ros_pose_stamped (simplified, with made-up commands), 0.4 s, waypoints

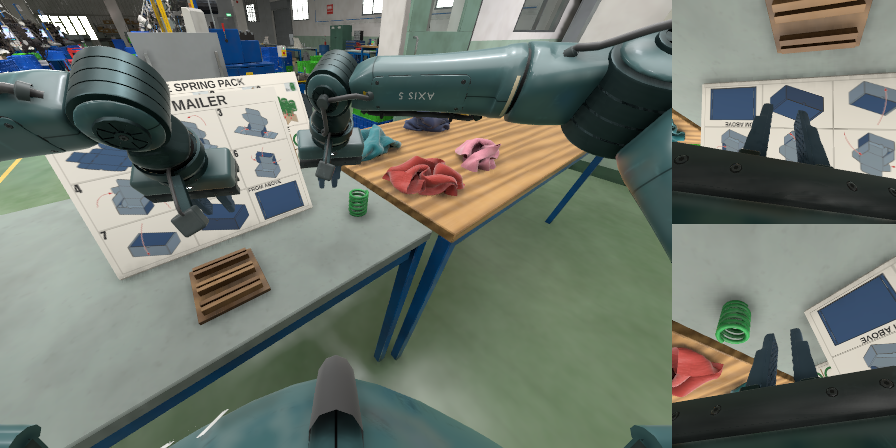R 544 17 117, 39 7 -92, -15 99 1, 16. L 428 201 135, 49 11 -86, -21 98 1, 26. Base. Head 0 40. Camera 114 -1 360, 76 0 -65, 0 -100 0
right_pose: {position: {x: 0.5438, y: 0.0168, z: 0.1169}, orientation: {x: -0.075, y: 0.976, z: 0.020, w: 0.202}}
right_gripper: {position: 0.0163}
left_pose: {position: {x: 0.4279, y: 0.2013, z: 0.1352}, orientation: {x: -0.100, y: 0.960, z: 0.031, w: 0.261}}
left_gripper: {position: 0.0256}
base: {forward: 0.0000, left: 0.0000, turn_left: 0.000}
head: {pan: 0.000, tilt: 0.703}

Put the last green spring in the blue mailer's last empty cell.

right_pose: {position: {x: 0.5437, y: 0.0176, z: 0.1169}, orientation: {x: -0.075, y: 0.976, z: 0.019, w: 0.202}}
left_pose: {position: {x: 0.4276, y: 0.2019, z: 0.1353}, orientation: {x: -0.100, y: 0.960, z: 0.030, w: 0.261}}
left_gripper: {position: 0.0261}
base: {forward: 0.0104, left: -0.0159, turn_left: -0.017}
head: {pan: 0.001, tilt: 0.703}
